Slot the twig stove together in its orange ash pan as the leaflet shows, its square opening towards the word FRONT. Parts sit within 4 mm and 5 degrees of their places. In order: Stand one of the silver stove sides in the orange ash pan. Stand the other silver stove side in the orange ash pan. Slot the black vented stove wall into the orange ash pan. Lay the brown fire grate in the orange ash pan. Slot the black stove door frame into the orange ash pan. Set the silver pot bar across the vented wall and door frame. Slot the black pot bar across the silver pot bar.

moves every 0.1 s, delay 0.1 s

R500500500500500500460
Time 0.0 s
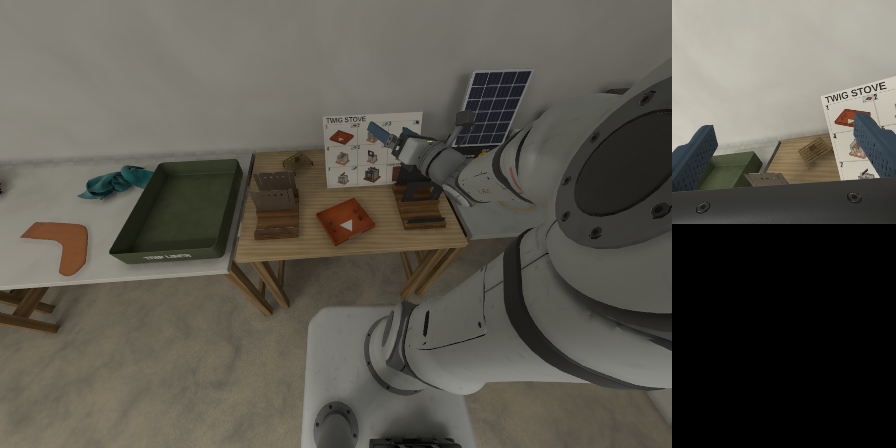C554 R534578377450507586581540544110e538513261

R495499503500497499460
R487497507500493498460
R478495512499488496460
R470494515499485495460
R465494516499482494460
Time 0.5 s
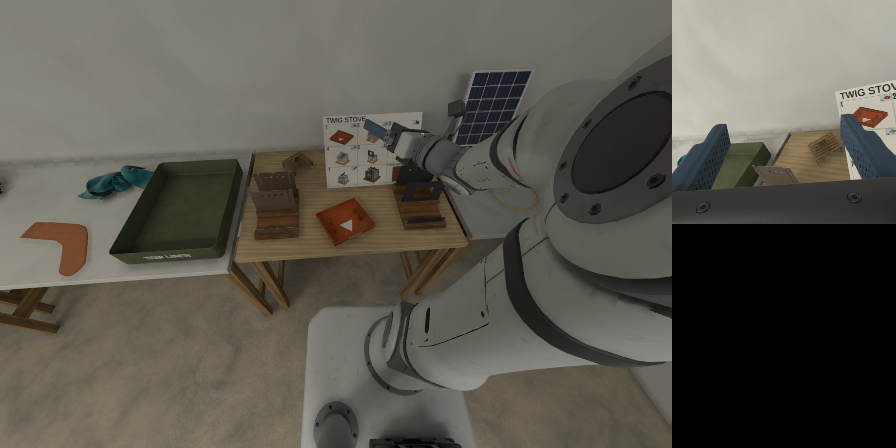C554 R528577380441510580577537553084e539512264

R464496515499482493460
R465497514499482493463
R464498512499482492500
R464500511499482492500
R465502511499482491500
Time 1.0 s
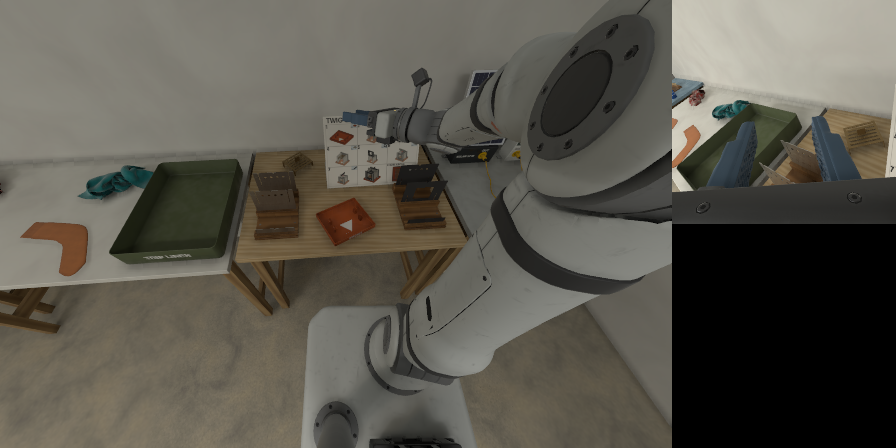C554 R510575387421520557561529574039e542513275

R466503509499482491500
R466504509499483490500
R466505508499484489500
R466506507500484489500
R467508507500484489500
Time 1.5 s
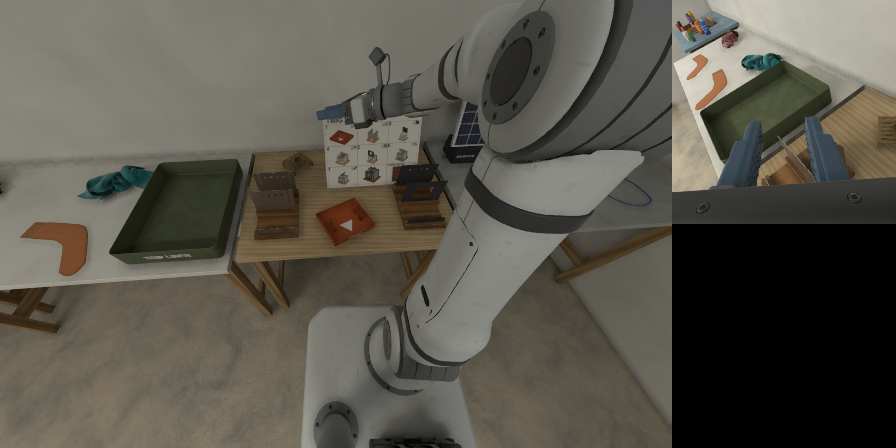C554 R492578392412536531541522589033e541515288

R467509507500484488500
R468510507501485487500
R468510507501486487500
R468511507502487487500
R468511508503487486500
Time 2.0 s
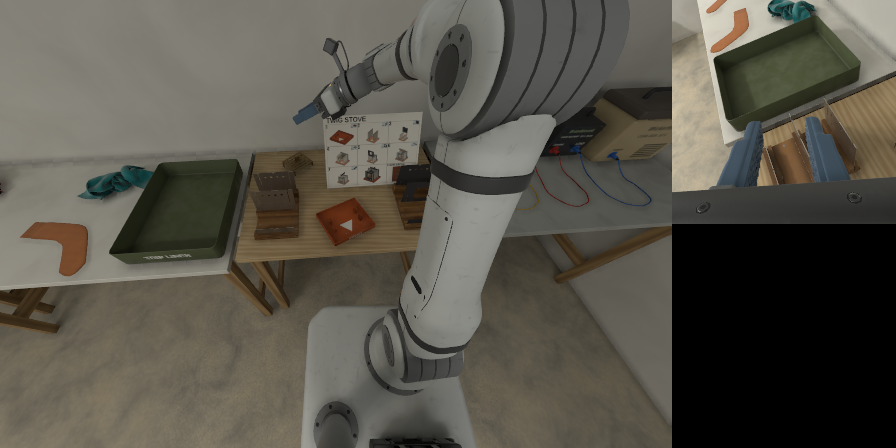C554 R476582395416554509520515597033e537519302

R468512508504487485500
R468512508504488485500
R468512509504489485500
R468511510505489485500
R471510509506491487500
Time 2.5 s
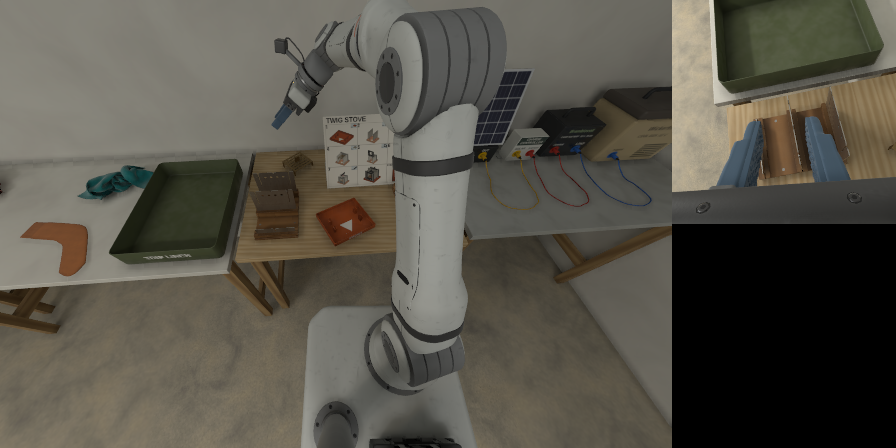C554 R460589399433574496501506600033e527525313

R477508507505494490500
R486504504504497494500
hold
hold
hold
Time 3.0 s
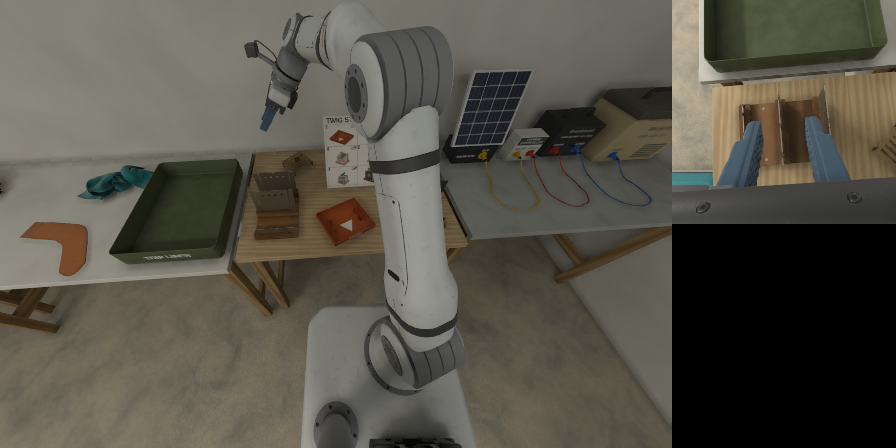C554 R451592402443582496493500600033e519530319

hold
R500500500
R500503500e500504501
R500508500e500509501
R500514500e500515501
R500519500e500520501
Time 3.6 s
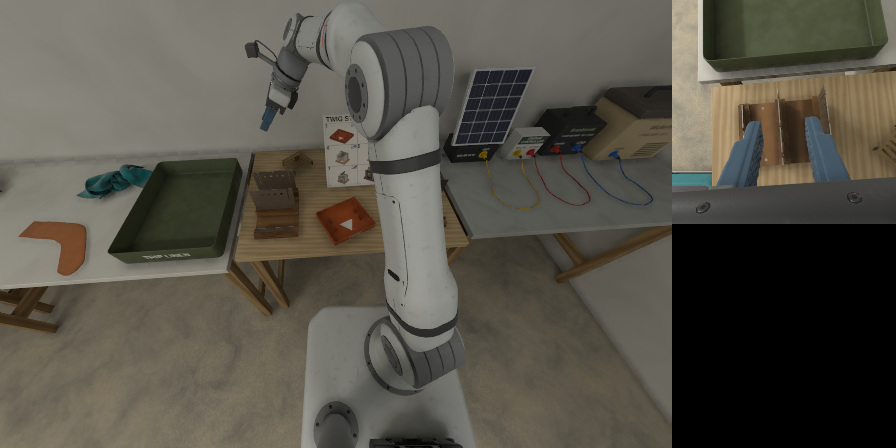C554 R451592402443582496493500600033e519530319

R500524499e500523501
R500529500e500524501
R500526500e500523501
R500525500e500523501
R500523499e500523501
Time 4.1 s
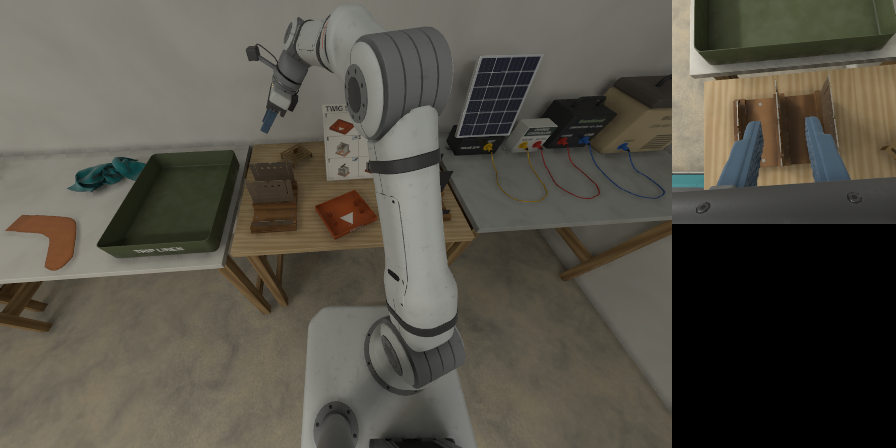C554 R452593402443582496493500600033e519529319

R500523499e500524501
R500522500e500524501
R500522500e500524501
R500523500e500524501
R500523500e500524501
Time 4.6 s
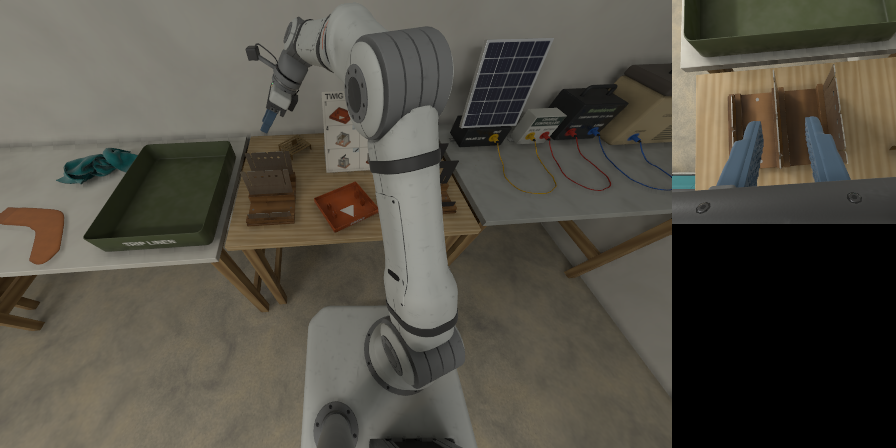C554 R451593402443582496493500600033e519528319

R500523500e500524501
R500523500e500524501
R500524499e500524501
R500524499e500524501
R500523500e500524501
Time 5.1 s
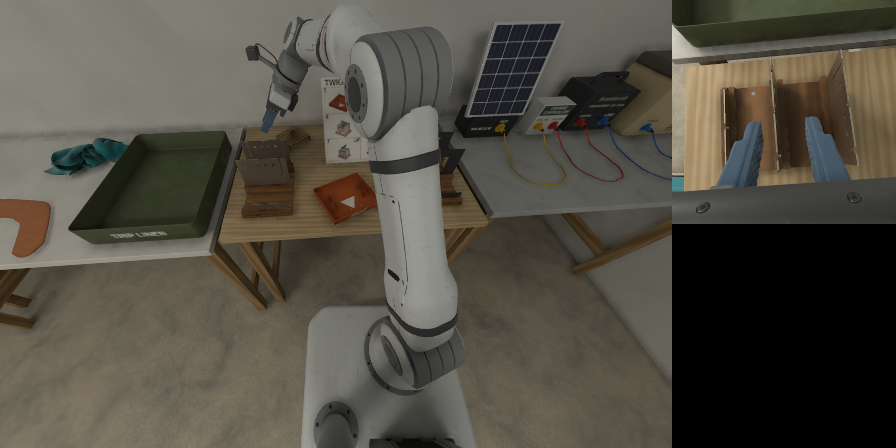C554 R451593402443582496493500600033e519528319

R500523500e500524501
R501521500e500524501
R501517499e500523500
R500511500e500517500
hold
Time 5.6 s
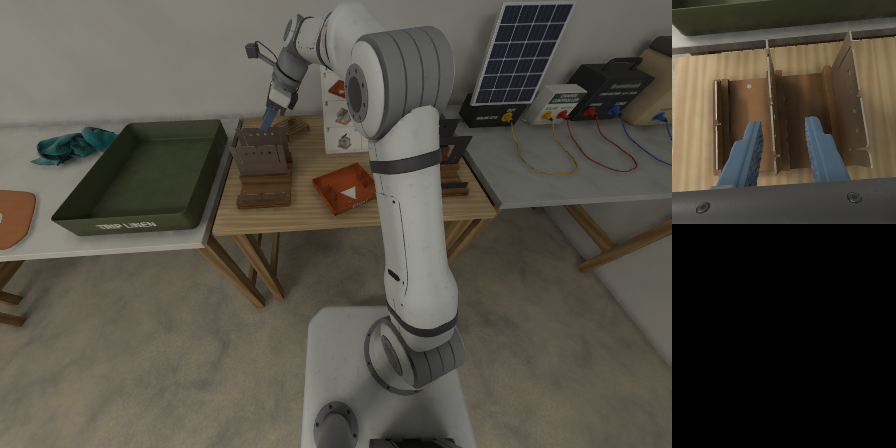C554 R452592402443582496493500600033e519528319

R500501500
hold
hold
hold
R497509495500499500500
R493518491
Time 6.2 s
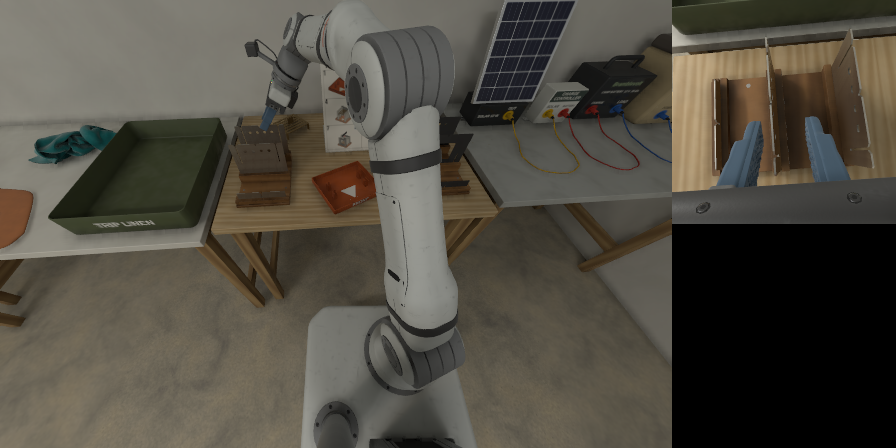C554 R452591402443582496493500600033e520529319

R490525489500499500500
R489526490500499500500
R486527493
R483526496500500500484
R484524498
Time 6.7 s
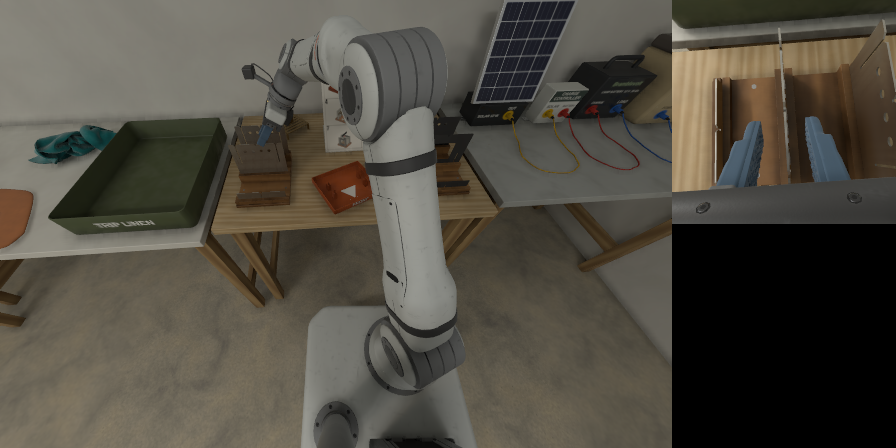C554 R447603398443582495491500600033e517530319

R486521498
R488517499
R491513500
R495507500
hold
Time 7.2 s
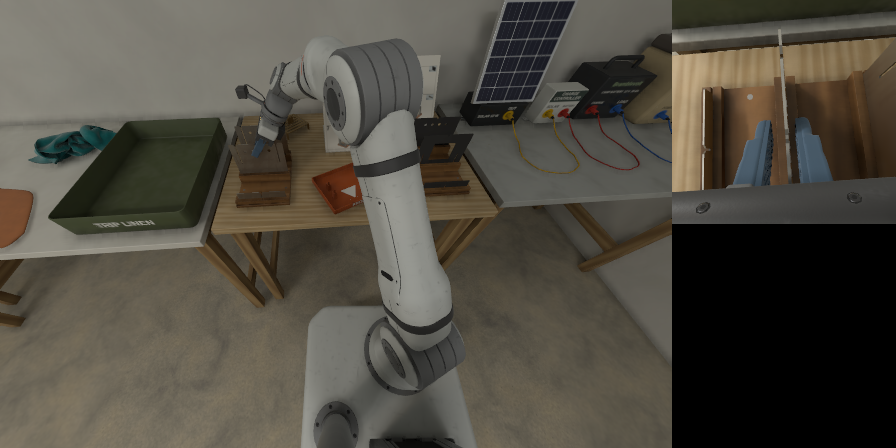C554 R440612397443582495492500600017e513533321

hold
R501500500500500500482
hold
hold
hold
hold
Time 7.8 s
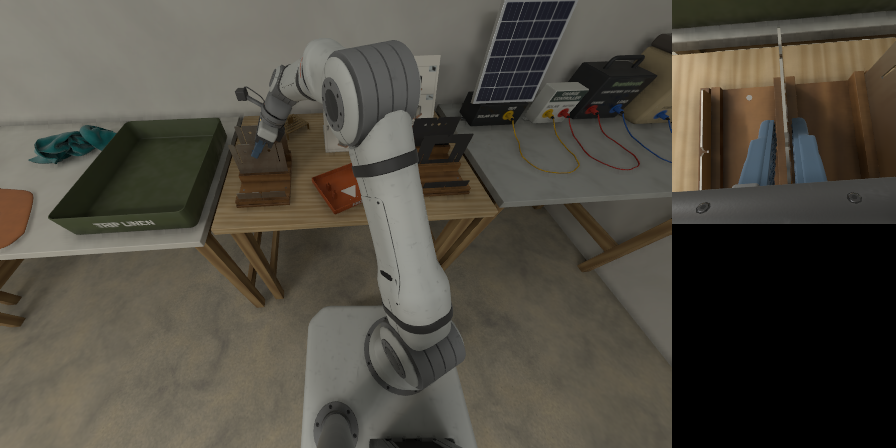C554 R440613397443582495492500600008e513533322

hold
hold
hold
R500494499
R500483499
R500472499
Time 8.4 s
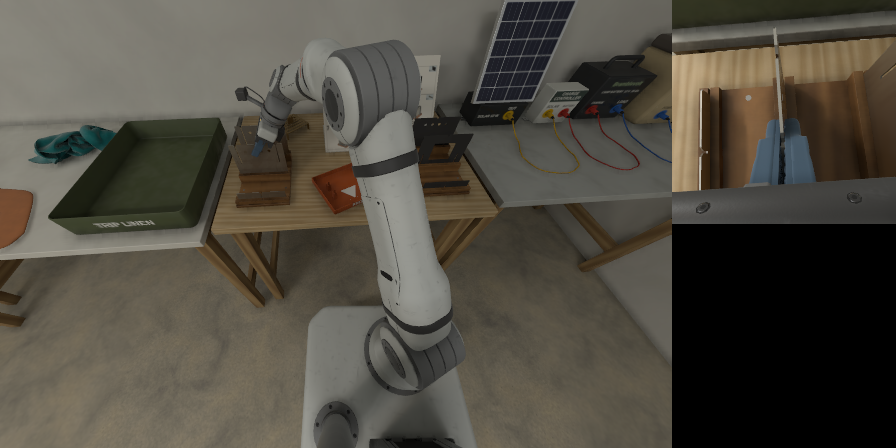C554 R440613397443582496492500600002e513533321

R500468499
R500475499
R500486499
hold
hold
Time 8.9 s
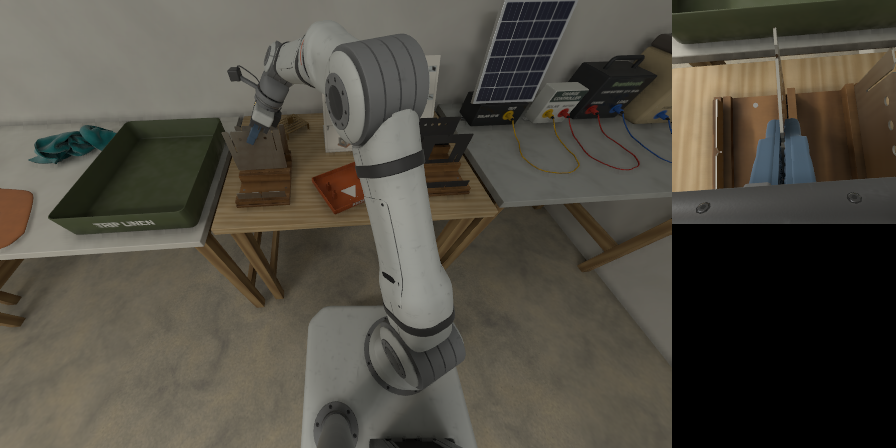C554 R440602397443582495491500600002e514531319

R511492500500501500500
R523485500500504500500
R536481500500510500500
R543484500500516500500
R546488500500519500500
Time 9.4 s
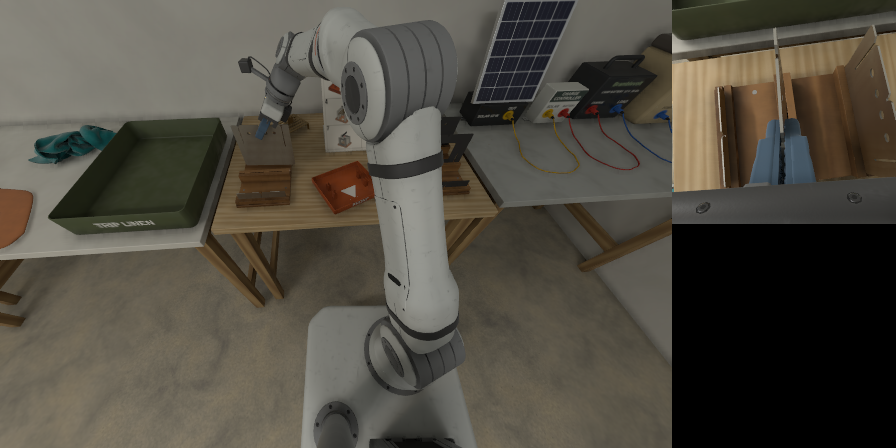C554 R449597397443582500501500600002e518528315

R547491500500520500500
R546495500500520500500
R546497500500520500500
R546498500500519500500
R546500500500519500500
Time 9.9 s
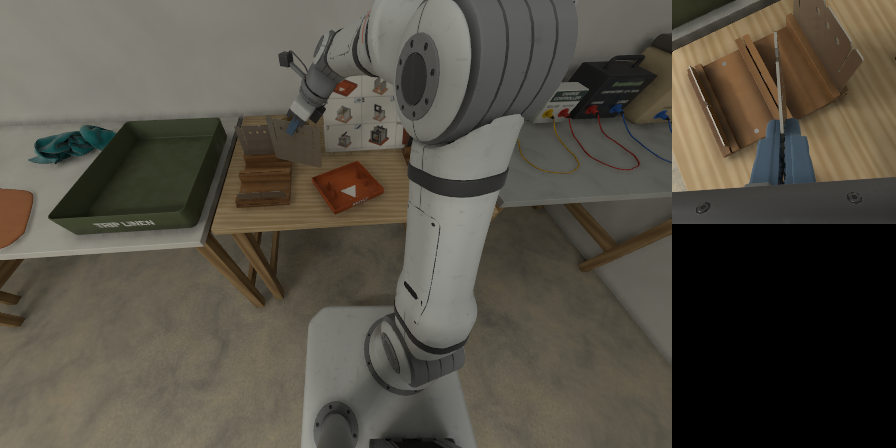C554 R475594397447582522538500593000e531518299

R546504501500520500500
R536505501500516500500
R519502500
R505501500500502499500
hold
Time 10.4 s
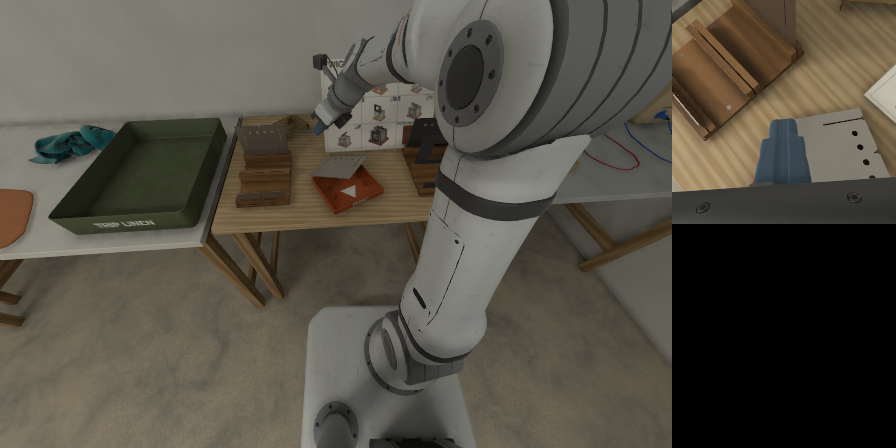C554 R489595398453582532556500583000e535516292

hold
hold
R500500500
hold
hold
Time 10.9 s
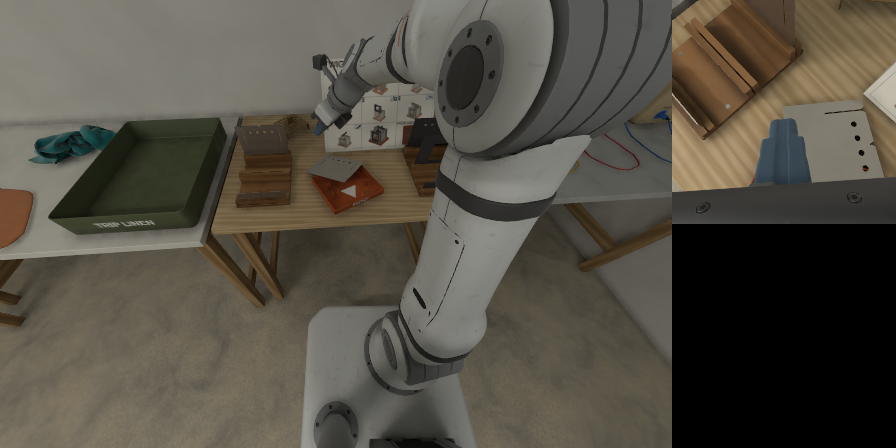C554 R489595398453582532556500583000e535516292

hold
R505495500501496500540
R510491501503492501540
R514495502505487501540
R513503501506483501540
R512510501507480501533
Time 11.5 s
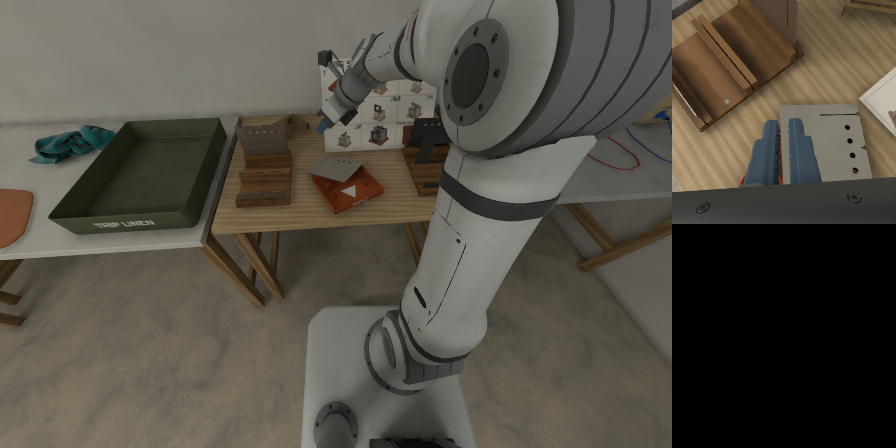C554 R492593398449580531548497588012e536516293

R512511501507480502500
R511512500507480502500
R511512500507481502500
R511513500507481502500
R511513500507481503500
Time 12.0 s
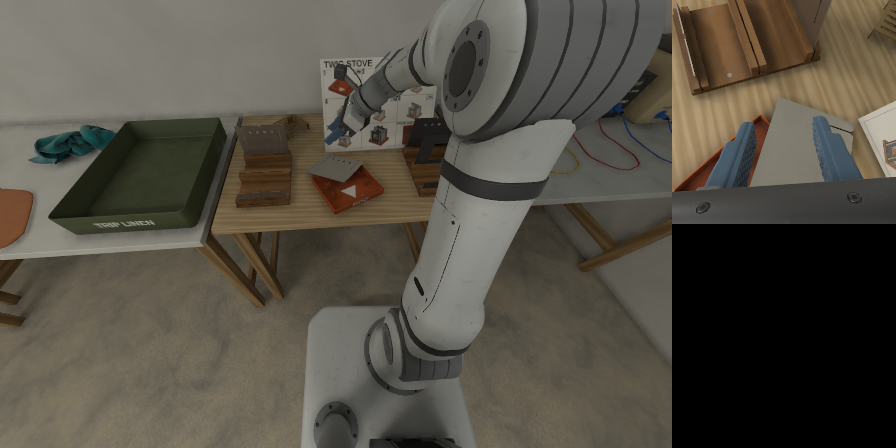C554 R498598398438575521516487598045e539518300

R510513500507480503500
R510513500507480503500
R510514500506480504500
R510514500506481504500
R510514499507481504500
